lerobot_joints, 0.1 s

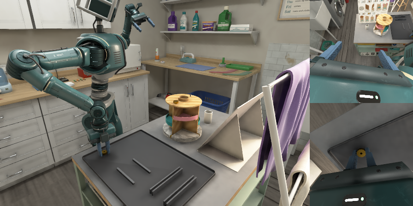R joints 83 122 -131 129 -121 52 -110, 125 -450 18, 1 0 -100, 81 59 1, 24. L joints 50 89 19 126 -53 92 -3, 276 283 538, 61 -48 -63, -75 -61 -26, 110. Torso joints 497. Base. Camera 382 -1131 532, -4 93 -37, 100 3 -1
{"right_j1.pos": 82.8, "right_j2.pos": 122.0, "right_j3.pos": -131.4, "right_j4.pos": 128.9, "right_j5.pos": -121.2, "right_j6.pos": 51.7, "right_j7.pos": -109.6, "right_grip.pos": 22, "left_j1.pos": 50.1, "left_j2.pos": 88.8, "left_j3.pos": 19.4, "left_j4.pos": 125.5, "left_j5.pos": -53.4, "left_j6.pos": 92.2, "left_j7.pos": -2.9, "left_grip.pos": 100, "t1.pos": 497.4, "forward.pos": 0.0, "left.pos": 0.0, "turn_left.pos": 0.0}

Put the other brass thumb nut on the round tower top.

{"right_j1.pos": 82.1, "right_j2.pos": 124.2, "right_j3.pos": -128.1, "right_j4.pos": 131.0, "right_j5.pos": -119.3, "right_j6.pos": 54.2, "right_j7.pos": -111.2, "right_grip.pos": 0, "left_j1.pos": 50.1, "left_j2.pos": 89.5, "left_j3.pos": 19.2, "left_j4.pos": 125.2, "left_j5.pos": -53.1, "left_j6.pos": 91.8, "left_j7.pos": -3.2, "left_grip.pos": 100, "t1.pos": 495.8, "forward.pos": -0.2, "left.pos": -0.2, "turn_left.pos": 0.0}
